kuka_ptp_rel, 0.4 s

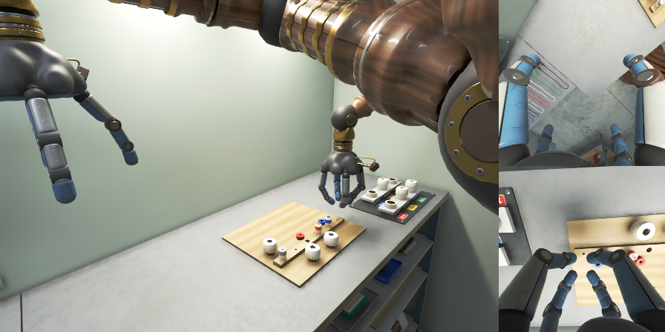R joints 61 106 -113 126 90 -63 19, 535 -299 101, -1 -1 -100, 73 69 -1, 35, tips 0 -27 179, 27 0 179, 0 27 179, -27 0 179. L joints -31 109 78 108 -111 -95 10, 578 453 391, 0 0 -100, 0 -100 0, 195, tips 0 110 179, 110 0 179, 0 -110 179, -110 0 179. Torso joints 315. Base. Camera 95 468 501, 74 -61 -30, -65 -76 -5

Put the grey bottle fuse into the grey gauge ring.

R: PTP_REL {A1 -13.63, A2 -2.11, A3 1.39, A4 -0.01, A5 -1.17, A6 -2.55, A7 15.13}
L: PTP_REL {A1 -0.09, A2 0.01, A3 -0.06, A4 0.09, A5 -0.02, A6 0.01, A7 -0.01}
